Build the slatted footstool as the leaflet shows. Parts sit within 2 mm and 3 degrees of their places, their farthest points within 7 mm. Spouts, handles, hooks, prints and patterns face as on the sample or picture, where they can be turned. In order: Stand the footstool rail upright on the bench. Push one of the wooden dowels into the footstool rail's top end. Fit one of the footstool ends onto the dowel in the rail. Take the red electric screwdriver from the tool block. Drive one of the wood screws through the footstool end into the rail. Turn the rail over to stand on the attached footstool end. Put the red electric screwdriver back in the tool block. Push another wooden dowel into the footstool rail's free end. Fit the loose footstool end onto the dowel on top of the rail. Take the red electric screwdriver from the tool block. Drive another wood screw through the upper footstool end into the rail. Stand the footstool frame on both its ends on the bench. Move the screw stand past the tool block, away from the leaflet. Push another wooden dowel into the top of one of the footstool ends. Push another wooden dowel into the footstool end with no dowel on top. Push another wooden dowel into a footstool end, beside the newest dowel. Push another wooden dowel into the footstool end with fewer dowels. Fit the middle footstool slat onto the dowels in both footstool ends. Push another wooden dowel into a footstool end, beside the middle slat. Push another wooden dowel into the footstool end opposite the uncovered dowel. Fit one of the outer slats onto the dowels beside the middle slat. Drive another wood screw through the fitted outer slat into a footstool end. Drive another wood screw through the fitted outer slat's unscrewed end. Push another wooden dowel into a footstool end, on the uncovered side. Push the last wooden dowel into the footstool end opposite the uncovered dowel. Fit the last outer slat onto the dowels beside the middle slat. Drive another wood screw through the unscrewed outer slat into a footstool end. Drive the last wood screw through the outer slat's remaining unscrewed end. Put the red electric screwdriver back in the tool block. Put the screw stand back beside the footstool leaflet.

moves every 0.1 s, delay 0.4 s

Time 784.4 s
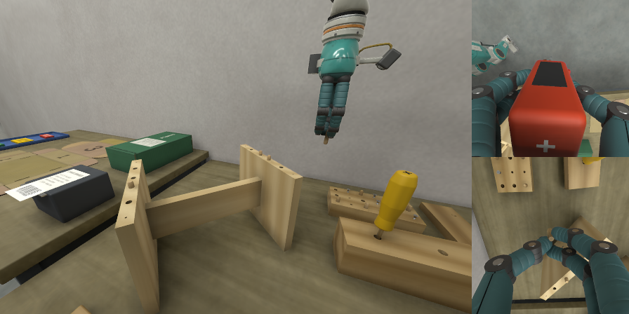C522 R545517333500600499461499408000t500493645i512509647m488502644e594450278 L369482240499600498416500554035t500525644i512473646m488473646e373446171 E500522

R446500489e461500508
R447500489500499501500e459501506
R447500488499499501500e457501503
R447501488499499500500
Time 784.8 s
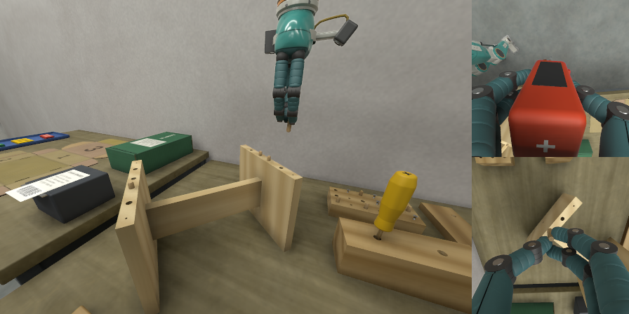C522 R521510327501600497462497407000t500493645i512509647m488502644e580447283 L369483240499600497416500554035t500525644i512473646m488473646e373446171 E500522

R447505488
R448507489500499500500
R448509489
R448511488500499501500e449510489
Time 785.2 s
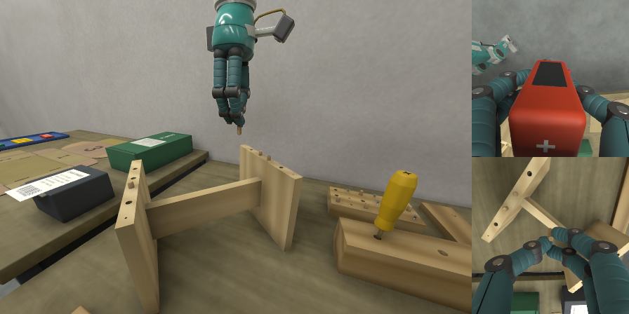C522 R497510322500600496464496407000t500493645i512509647m488502644e561447285 L369483240499600498416500554035t500525644i512473646m488473646e373446171 E500522

R449511488500499501500e447511484
R458510491500499500500e453512482
R469507493500499500500
R484504497
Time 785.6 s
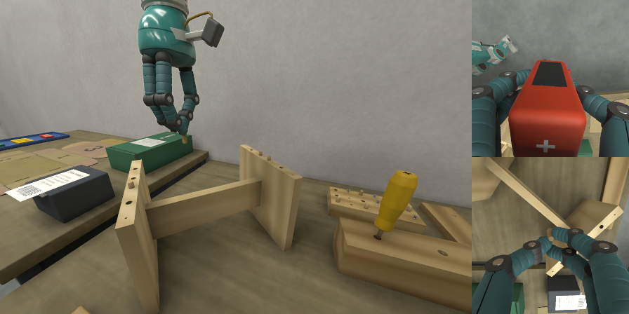C522 R474513317501600494465495406000t500493645i512509647m488502644e540451284 L369483240499600497416500554035t500525644i512473646m488473646e373446171 E500522

hold
hold
hold
R502505499
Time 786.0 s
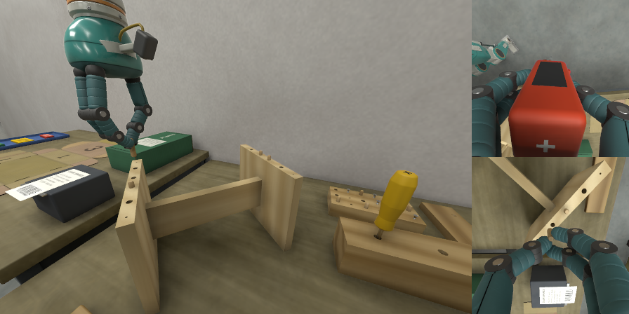C522 R456517312501600494466494406000t500493645i512509647m488502644e519456277 L369482240499600497416500554035t500525644i512473646m488473646e373446171 E500522

R503510499499500499500
R504515499499500498500
R504517498499500498500
R502514499
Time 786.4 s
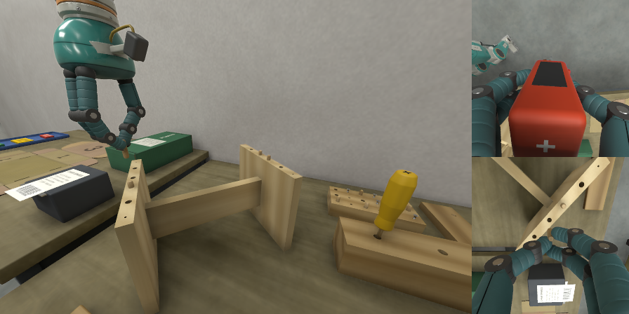C522 R454517312501600494466494406000t500493645i512509647m488502644e518457276 L369482240499600498416500554035t500525644i512473646m488473646e373446171 E500522

R499510501500500499500
R498507501
R498504500
Ri500486493
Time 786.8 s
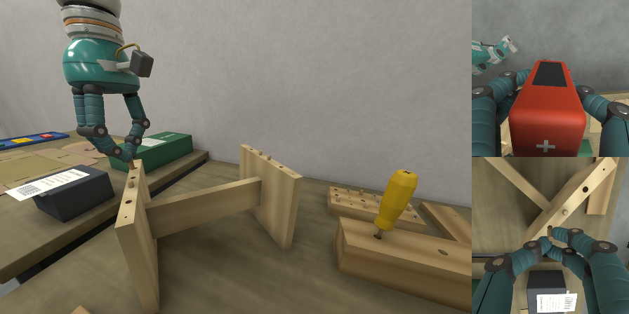C522 R456523311503600493466494406000t500493645i512509647m488502644e518460276 L369482240499600498416500554035t500525644i512473646m488473646e373446171 E500522

hold
R500500500
hold
R500501500
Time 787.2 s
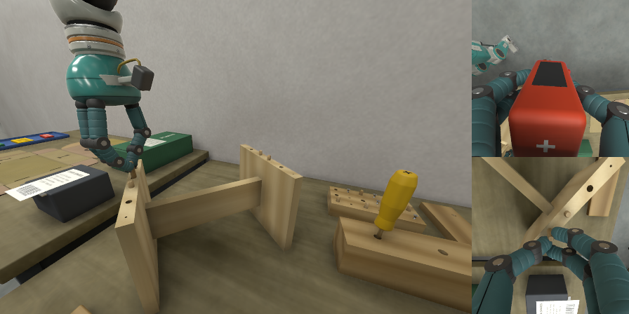C522 R455526312504600493466494406000t500493645i512509647m488502644e516462275 L369482240499600498416500554035t500525644i512473646m488473646e373446171 E500522

R500502500
R501504500499501500500
R501505500
R501505500500500500500
R501504500
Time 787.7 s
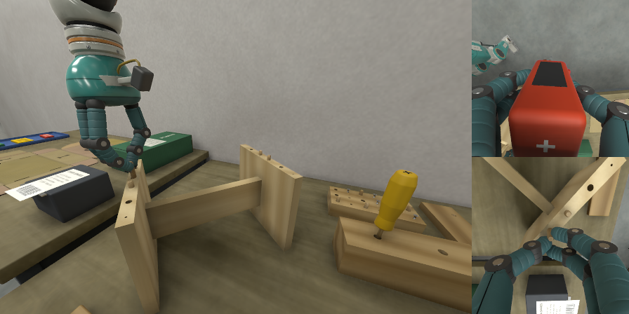C522 R455526312504600493466494406000t500493645i512509646m488502644e516462275 L369482240499600498416500554035t500525644i512473646m488473646e373446171 E500522

R501503500
hold
hold
R500500500
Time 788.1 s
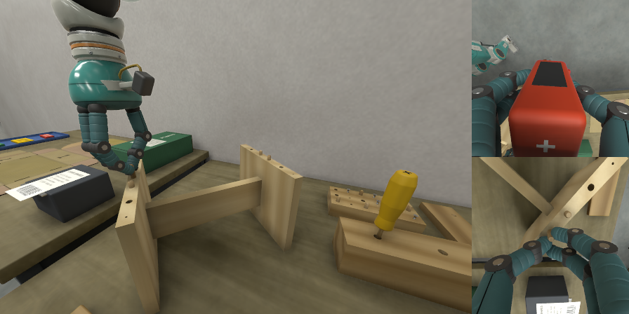C522 R455528312503600492466494406000t500493645i512509646m488502644e516463275 L369482240499600498416500554035t500525644i512473646m488473646e373446171 E500522

hold
hold
hold
hold
hold
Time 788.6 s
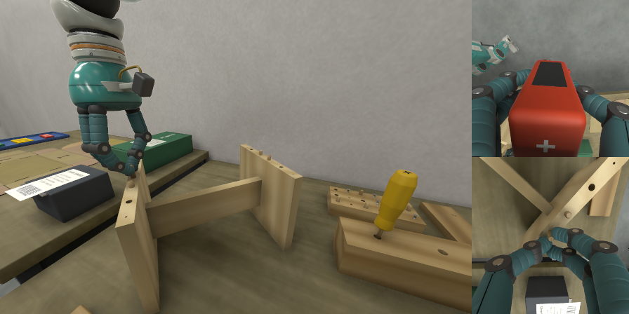C522 R455528312504600492466494406000t500493645i512509646m488502644e516464275 L369482240499600497416500554035t500525644i512473646m488473646e373446171 E500522

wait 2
Rt500506498i500490496m500497499
Rt500502499i500497499m500499500
Rt500499500i500501500m500501500
Rt500498500i500502500m500503500
Rt500497500i500503500m500504500
Rt500495500i500504500m500506500
Rt500489500i500509500m500511501
Rt500491500i500506500m500511502
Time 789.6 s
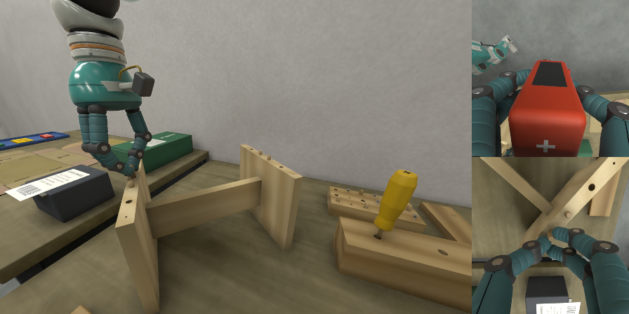C522 R455528312504600492466494406000t500492645i512511647m488503645e516464275 L369482240499600498416500554035t500525644i512473646m488473646e373446171 E500522

Rt500494500i500503500m500509502
hold
hold
hold
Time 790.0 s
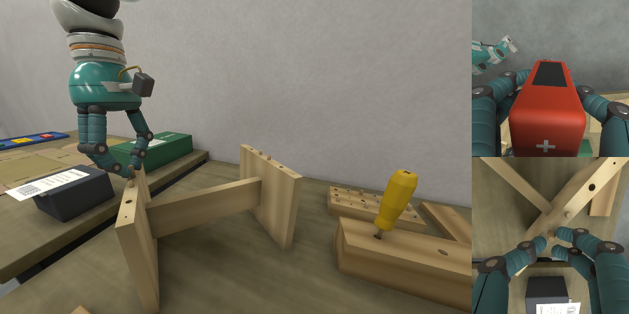C522 R455528312504600492466494406011t500485645i512516647m488510645e516464275 L369482240499600498416500554035t500525644i512473646m488473646e373446171 E500522

Rm500501500
hold
R500499500
R500496500
R501493500
R501489500
R500487499
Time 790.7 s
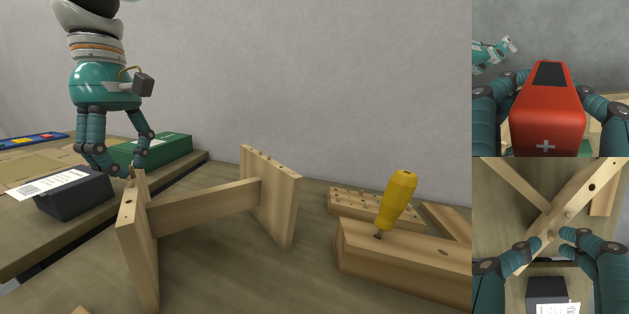C522 R455528312504600492466494406019t500481645i512518647m488517646e516464275 L369482240499600498416500554035t500525644i512473646m488473646e373446171 E500522

R500490495503500500500
R501496490506500501500
R501501487507500502500
R501502488507499502500
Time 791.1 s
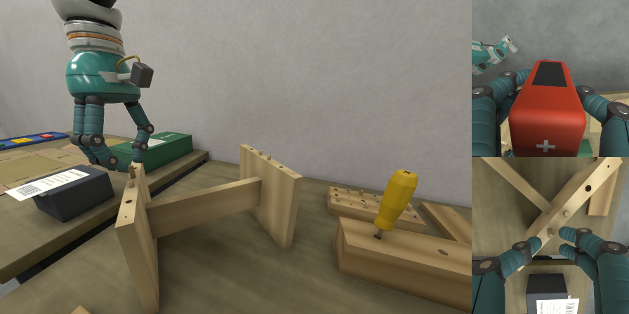C522 R455524311503600492466494406019t500481645i512518647m488518646e516462275 L369482240499600498416500554035t500525644i512473646m488473646e373446171 E500522

R500501493
R500500498501500500500
hold
hold
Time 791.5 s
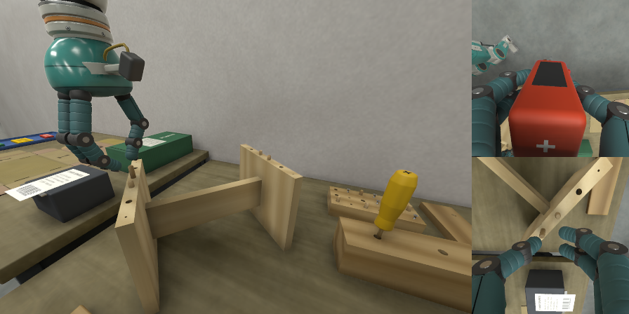C522 R455523307502600501466501406019t500481645i512518647m488518646e523457279 L369482240499600498416500554035t500525644i512473646m488473646e373446171 E500522

R500501500
R500506499
R500512500
R500514500
R501515500
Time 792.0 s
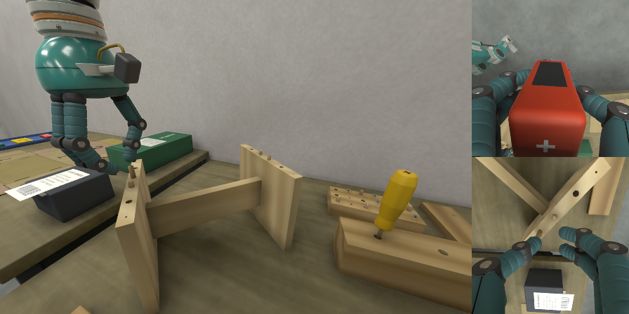C522 R456523306501600503466503406019t500481645i512518647m488518646e525456280 L369482240499600498416500554035t500525644i512473646m488473646e373446171 E500522

R501516500t500499501
R500515500
R500516500t500497503
R500518500
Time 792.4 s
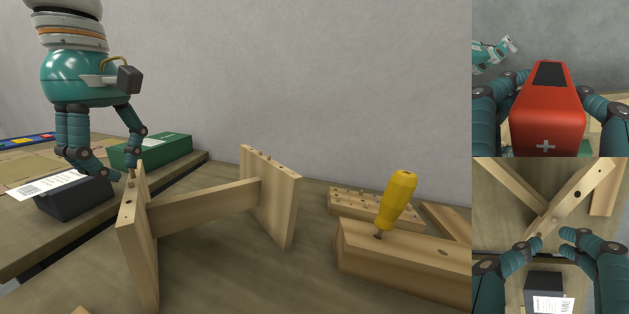C522 R455526306501600503466504406019t500482644i512518647m488518646e525458280 L369482240499600498416500554035t500525644i512473646m488473646e373446171 E500522

R500518499t500494504
Rt500492505
Rt500490506
Rt500489507
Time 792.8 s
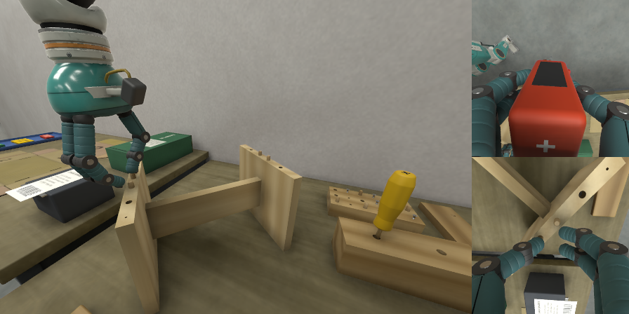C522 R456529308501600505466505406016t500485643i512518647m488518646e525460280 L369483240499600498416500554035t500525644i512473646m488473646e373446172 E500522

Rt500488507
Rt500487507
R499517497t500486507
R499515497t500485507
R499512496t500484507
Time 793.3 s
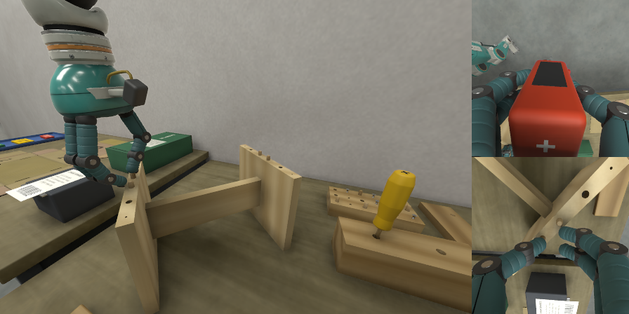C522 R456529308501600506466506406014t500486642i512518647m488518646e525460280 L369483241499600497416500554035t500525644i512473646m488473646e373446172 E500522

R499509496
R499506497t500486505
R500503500
R501501501t500489502
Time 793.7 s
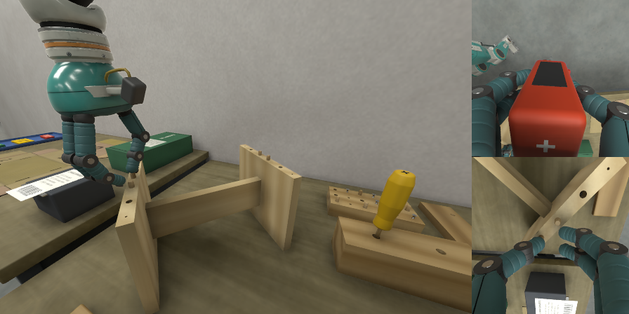C522 R456528308501600506466506406015t500485644i512518647m488518646e525459280 L369483241499600497416500554035t500525644i512473646m488473646e373446172 E500522

R501501502t500492501
Rt500499499
Rt500509497
Rt500510496
